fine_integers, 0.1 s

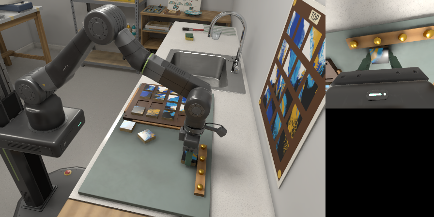R 698 -131 36, 0 0 -100, -8 -100 0, 51. Base. Camera 675 -714 642, -11 81 -58, 98 17 5
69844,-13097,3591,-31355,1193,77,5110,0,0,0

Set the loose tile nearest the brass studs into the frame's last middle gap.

69828,-13080,3650,-31356,1192,45,3971,-14,3,-1
